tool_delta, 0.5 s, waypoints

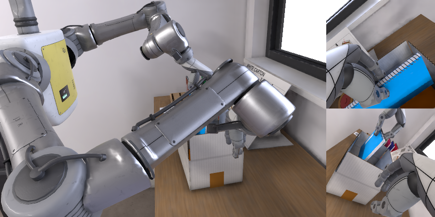R 154 343 535, 2 97 26, 8 -26 96, 29, tips 15 28 134, 25 74 135, 7 74 136, -11 74 131. L 100 296 756, -12 99 -1, -99 -12 -10, 4, tips 16 -36 134, 25 -57 135, 5 -56 136, -11 -56 131. Base. Camera 1365, -3 38 92, 100 9 0

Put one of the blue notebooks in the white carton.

R501499500500500500501t500500500i500500500m500500500r500500500 L500505624468500500496t498476491i497512495m500511494r499503499 B500500500
